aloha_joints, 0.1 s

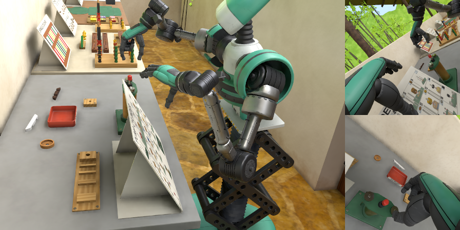R joints 97 46 -58 119 69 -104 64, 469 -121 1118, 0 0 -100, 100 0 0, 29, tips 15 16 125, 15 78 126, 6 44 74, -10 40 66, -21 39 59. L joints 29 27 25 129 92 -94 -20, 411 207 1117, 31 -52 -80, -41 69 -60, 96, tips 15 12 123, 21 -106 124, 4 -106 125, -13 -107 122, -28 -104 102. Torso joints 230. Base. Camera 584 1169 1536, -20 -86 -46, -98 19 7
[0.513, 0.469, 0.442, 2.251, 1.605, -1.639, -0.354, 1.00, 0.015, 0.012, 0.123, 0.021, -0.106, 0.124, 0.004, -0.106, 0.125, -0.013, -0.107, 0.122, -0.028, -0.104, 0.102, 1.689, 0.797, -1.015, 2.084, 1.197, -1.816, 1.115, 0.31, 0.015, 0.016, 0.125, 0.015, 0.078, 0.126, 0.006, 0.044, 0.074, -0.010, 0.040, 0.066, -0.021, 0.039, 0.059, 0.230, 0.000, 0.000, 0.000]

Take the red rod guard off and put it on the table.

[0.514, 0.469, 0.441, 2.250, 1.605, -1.639, -0.355, 1.00, 0.015, 0.012, 0.123, 0.021, -0.106, 0.124, 0.004, -0.106, 0.125, -0.013, -0.107, 0.122, -0.028, -0.104, 0.102, 1.685, 0.797, -1.018, 2.085, 1.192, -1.813, 1.115, 0.30, 0.015, 0.016, 0.124, 0.015, 0.077, 0.126, 0.006, 0.044, 0.075, -0.010, 0.040, 0.066, -0.021, 0.039, 0.059, 0.230, 0.000, 0.000, 0.000]
